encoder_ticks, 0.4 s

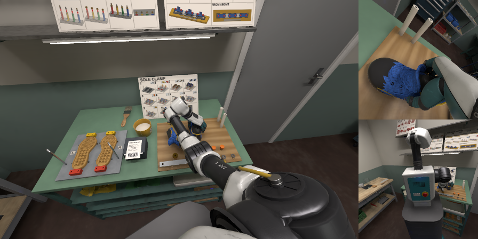R joints 39 9 50 -28 -104 110, 499 -418 67, 0 0 -100, -50 -87 0, 58, tips 17 12 125, 21 84 125, 3 86 125, -13 85 121, -28 88 109. Torso joints 454. Base. Head -30 45. Camera 63 -45 709, 61 -35 -71, -50 -87 0
2496,2149,2612,1732,869,3299,58,17,12,125,21,84,125,3,86,125,-13,85,121,-28,88,109,454,0,0,2048,1706,2559

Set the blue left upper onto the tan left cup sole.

2507,2110,2790,1655,815,3050,43,17,42,119,21,67,123,4,76,124,-12,80,121,-27,86,109,455,0,0,2048,1707,2559
